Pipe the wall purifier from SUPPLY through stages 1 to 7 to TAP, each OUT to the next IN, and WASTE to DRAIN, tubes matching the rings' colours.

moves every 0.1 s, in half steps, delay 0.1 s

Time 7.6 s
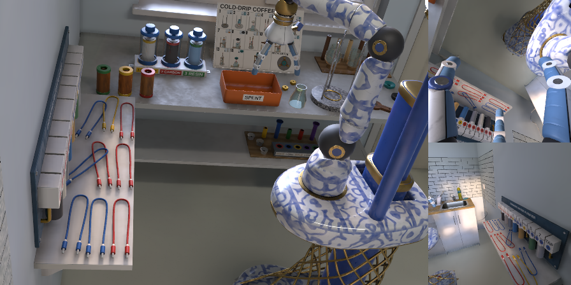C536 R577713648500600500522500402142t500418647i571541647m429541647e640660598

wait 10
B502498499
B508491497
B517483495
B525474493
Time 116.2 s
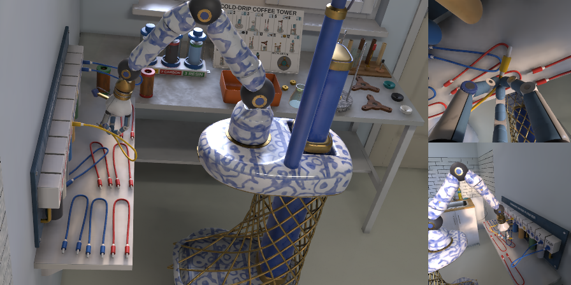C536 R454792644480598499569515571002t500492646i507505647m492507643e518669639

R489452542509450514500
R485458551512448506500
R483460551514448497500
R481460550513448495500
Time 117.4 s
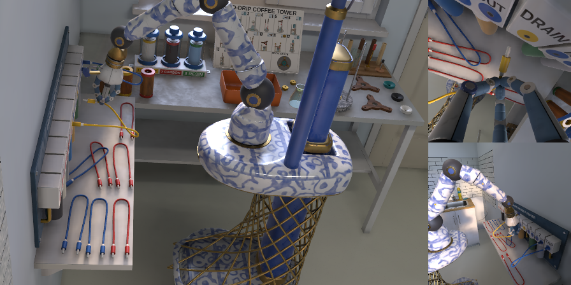C536 R442775661478598498496501600002t500492646i507505647m492506643e523667655

hold
hold
R495492503499506496500
R491482504498512492500
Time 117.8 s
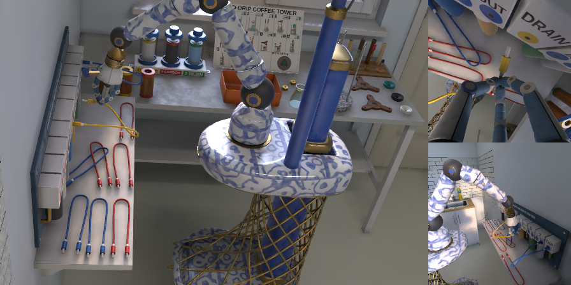C536 R442775661479598498495501600002t500492645i507505647m492506643e523667656

R490480502498512490500
R490482502498512490500
R490486502500514490500
R491488498500512490500
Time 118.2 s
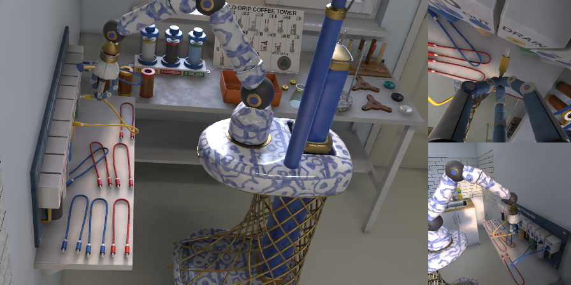C536 R440771661485599498505503600002t500492645i507505647m492506644e521669655

R491492496499508494500
R490496500
R490498500
R491500498
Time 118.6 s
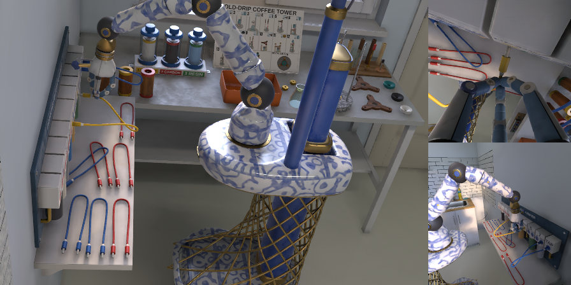C536 R438770661489599498510503599002t500492645i507505647m492506644e518670654

R494500499
R494500501
hold
R498500499
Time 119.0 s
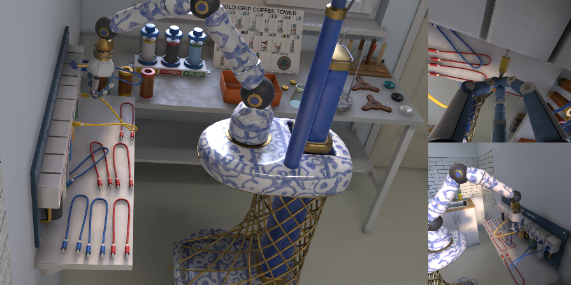C536 R437770661489599498510503599002t500492645i507505647m492506644e517671654

hold
hold
R499490496500504498500t500517490i478486482m515490489
R496484493501506496500t500516491i479487484m513491491
R492488492501508496500t500515492i481487486m512492492
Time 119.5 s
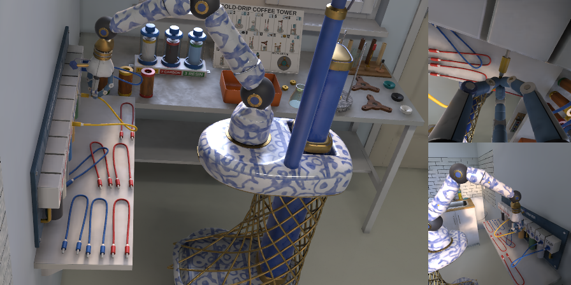C536 R437769661490599498511503599002t500492645i506505647m492506644e517671654

R487496495501508496500t500514492i481488486m511492492
R485500497500506498500t500513493i482488487m510492493
R485500497
R485502497500500500500i483488488
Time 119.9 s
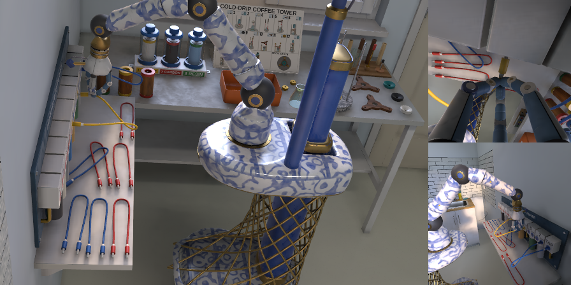C536 R436768660493600499517502599002t500493646i506506647m491507644e515673653

hold
R489500498m508495495
Rt500511494
Rm507496496
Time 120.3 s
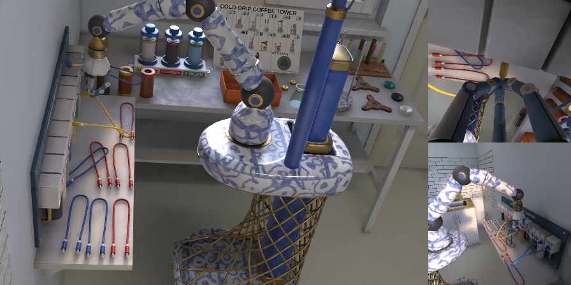C536 R435768660494600499517502599000t500494645i504508646m493504642e513674653

hold
hold
hold
Rt500497501i502496500m497501504
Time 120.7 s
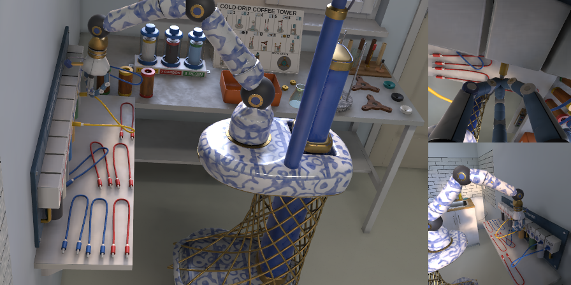C536 R434768659494600499517502599000t500494645i504508646m493504642e513674653

R498498499
R501502496m499501503
R507506494i502497500m503499501
R505504497m504498500
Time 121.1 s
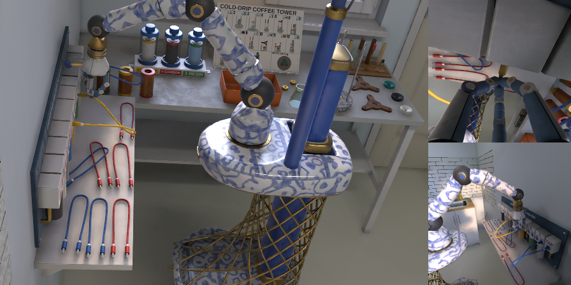C536 R434768659493600499517502599002t500491646i506505647m490505646e513674652

R497500497m504498500
R491500498m505498500
R489500498m505497500
R491502498m506497499
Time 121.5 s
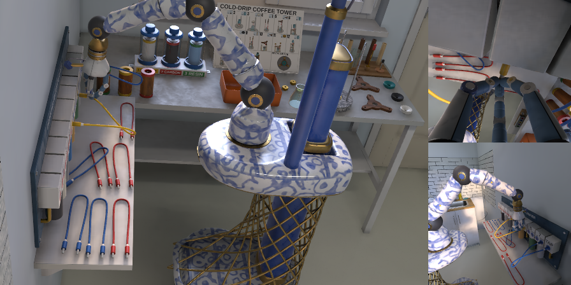C536 R434769659493600499517502599001t500491646i505506646m492504648e513674652

R491504498i501497500
Rt500507497i495493496m512495493
R496502499t500512494i489489492m519491487
Rt500515492i486487489m523489484
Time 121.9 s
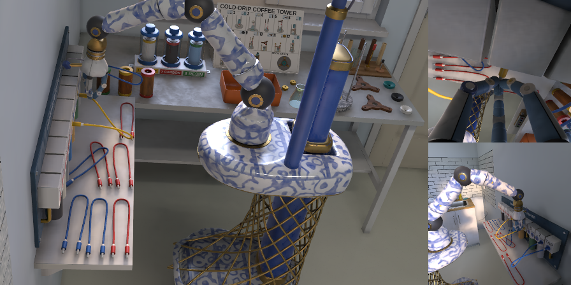C536 R434769659493600499517502599000t500491646i503506645m492502649e513675652

Rt500511494i489489492m520491487
Rt500512493i488489491m521491486
Rt500513493i487489490m522490485
hold
